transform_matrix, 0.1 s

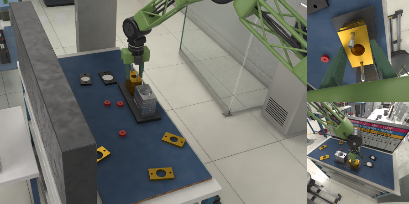R 1029 -153 95, -1 0 -100, -57 -82 0, 47. Base. Camera 313 914 973, 39 -69 -62, -83 -55 9
matrix: 0.821 -0.571 -0.009 1.029 -0.571 -0.821 0.003 -0.153 -0.009 0.003 -1.000 0.095; gripper: 0.047
base: 0.000 0.000 0.000

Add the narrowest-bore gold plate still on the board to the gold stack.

matrix: 0.821 -0.571 -0.007 1.029 -0.571 -0.821 0.002 -0.153 -0.008 0.002 -1.000 0.084; gripper: 0.038
